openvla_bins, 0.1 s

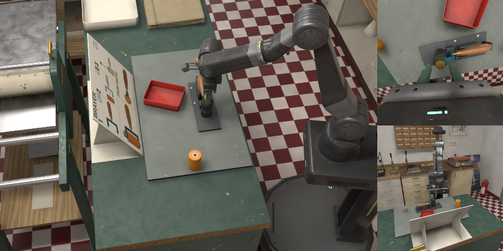R 73 -115 1792, -1 61 79, -4 -79 61, 44. Base. Camera 1492, 1 -60 -80

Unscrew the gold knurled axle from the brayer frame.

128 130 130 128 128 128 103 128 128 128
